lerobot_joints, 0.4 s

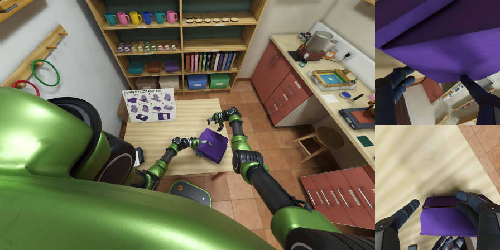R joints -15 33 44 46 -66 100, 629 18 944, -4 9 -99, -16 -98 -9, 71, tips 0 -44 145, 12 43 147, -12 43 146. L joints -2 -7 71 99 -54 93, 439 17 894, 11 -74 -66, 72 -40 57, 88, tips 0 53 145, 12 -52 147, -12 -52 146. Torso joints 822. Base. Camera 96 26 1812, 46 19 -86, 38 -93 0
{"right_j1.pos": -15.3, "right_j2.pos": 33.3, "right_j3.pos": 44.2, "right_j4.pos": 46.1, "right_j5.pos": -66.2, "right_j6.pos": 100.2, "right_grip.pos": 56, "right_thumb_x.pos": 0.0, "right_thumb_y.pos": -44.3, "right_thumb_z.pos": 145.4, "right_index_x.pos": 11.5, "right_index_y.pos": 43.3, "right_index_z.pos": 146.6, "right_middle_x.pos": -11.5, "right_middle_y.pos": 43.4, "right_middle_z.pos": 146.2, "left_j1.pos": -2.2, "left_j2.pos": -7.2, "left_j3.pos": 70.8, "left_j4.pos": 99.4, "left_j5.pos": -54.2, "left_j6.pos": 92.7, "left_grip.pos": 70, "left_thumb_x.pos": 0.0, "left_thumb_y.pos": 53.5, "left_thumb_z.pos": 145.5, "left_index_x.pos": 11.5, "left_index_y.pos": -51.8, "left_index_z.pos": 146.8, "left_middle_x.pos": -11.5, "left_middle_y.pos": -51.7, "left_middle_z.pos": 146.5, "t1.pos": 822.5, "forward.pos": 0.0, "left.pos": 0.0, "turn_left.pos": 0.0}

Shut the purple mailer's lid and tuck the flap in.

{"right_j1.pos": -15.6, "right_j2.pos": 33.7, "right_j3.pos": 39.5, "right_j4.pos": 47.6, "right_j5.pos": -63.0, "right_j6.pos": 96.9, "right_grip.pos": 56, "right_thumb_x.pos": 0.0, "right_thumb_y.pos": -44.5, "right_thumb_z.pos": 145.4, "right_index_x.pos": 11.5, "right_index_y.pos": 42.8, "right_index_z.pos": 146.9, "right_middle_x.pos": -11.5, "right_middle_y.pos": 43.1, "right_middle_z.pos": 146.5, "left_j1.pos": -2.3, "left_j2.pos": -7.1, "left_j3.pos": 70.8, "left_j4.pos": 99.2, "left_j5.pos": -54.0, "left_j6.pos": 92.9, "left_grip.pos": 70, "left_thumb_x.pos": 0.0, "left_thumb_y.pos": 53.9, "left_thumb_z.pos": 145.5, "left_index_x.pos": 11.5, "left_index_y.pos": -52.1, "left_index_z.pos": 146.8, "left_middle_x.pos": -11.5, "left_middle_y.pos": -52.0, "left_middle_z.pos": 146.7, "t1.pos": 822.4, "forward.pos": 0.1, "left.pos": -0.1, "turn_left.pos": 0.0}
